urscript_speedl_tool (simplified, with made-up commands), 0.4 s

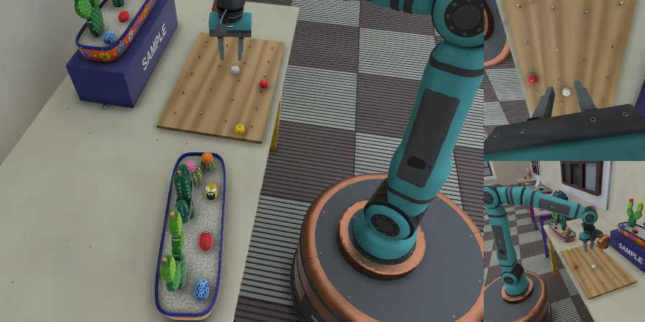R -32 699 945, -1 100 -1, -100 -1 3, 40. Camera 1583, 0 78 62, 100 0 0

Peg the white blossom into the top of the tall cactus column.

speedl(in_tool([-0.118, -0.019, 0.128, 0.00, 0.00, 0.00]), a=5)
rq_move(163)
